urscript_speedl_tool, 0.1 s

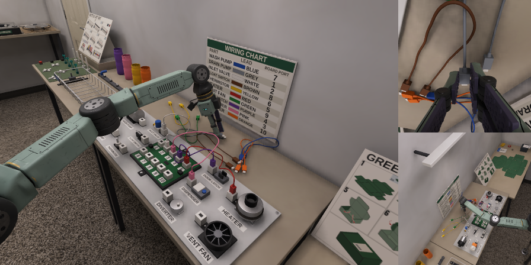R 89 525 782, 35 93 -10, 28 0 96, 15. Base. Camera 1450, 2 57 82, 100 -3 0

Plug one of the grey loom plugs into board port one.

speedl(in_tool([0.002, 0.002, -0.004, 0.02, 0.01, 1.59]), a=5)
rq_move(255)
set_base([0.000, 0.000, 0.00])
